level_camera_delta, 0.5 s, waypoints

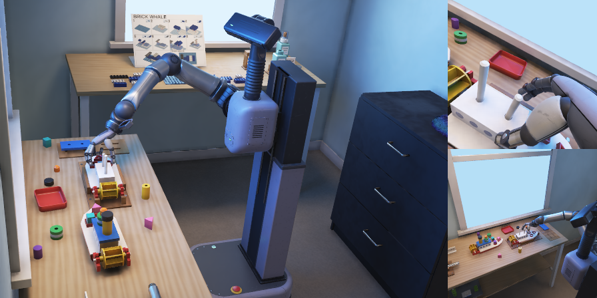R -329 974 1678, 16 89 -42, -94 1 -33, 63, tips 12 1 105, 20 77 105, 5 77 106, -9 34 55. Base. Camera 1063, 5 46 89, 99 -11 0

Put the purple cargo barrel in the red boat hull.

R443455585501500501478t500509500i500492500m500492500r500500500
